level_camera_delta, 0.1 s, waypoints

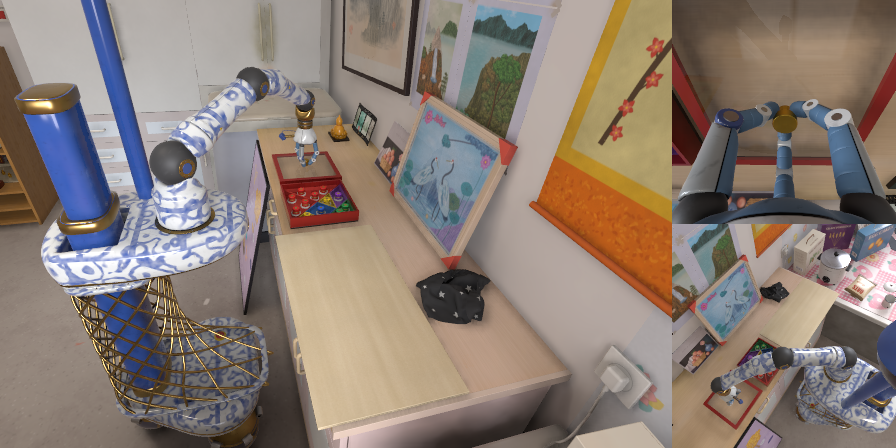R -100 675 1429, -1 100 0, 26 0 97, 17, tips 0 -15 146, 14 8 146, -15 10 147. Base. Camera 723, 2 56 83, 100 -4 0

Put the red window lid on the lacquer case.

R501456491500498500486t500509496i490494495m511492494 B500500500
